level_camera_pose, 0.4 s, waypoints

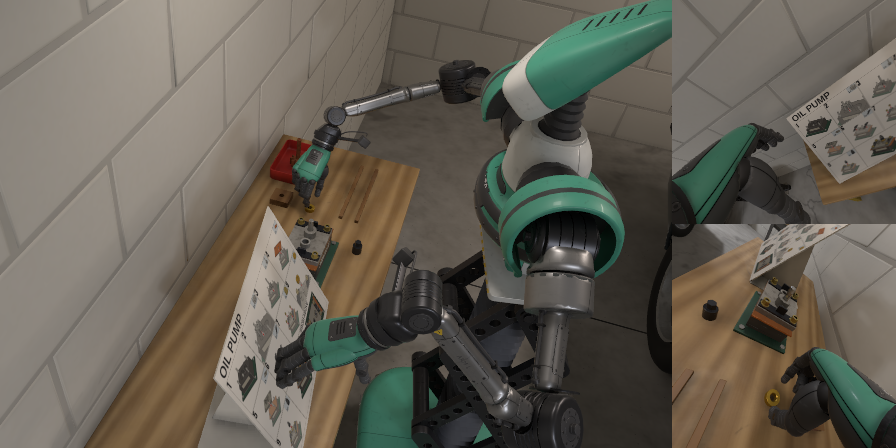R 54 1090 1304, 0 100 0, -50 0 -87, 22, tips 15 21 124, 15 73 125, 6 44 74, -10 40 66, -21 39 59. L 68 790 554, 0 100 0, 100 0 -9, 96, tips 15 12 123, 21 -106 124, 4 -106 125, -13 -107 122, -28 -104 102. Base. Camera 1132, 7 67 74, 99 -11 0
R513772576500600500450500413022t500500500i500500500m500500500r500500500l500500500 L517697389500600500600500491096t500500500i500500500m500500500r500500500l500500500 B500500500

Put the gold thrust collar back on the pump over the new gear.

R513780576500600500449500414022 L517697388
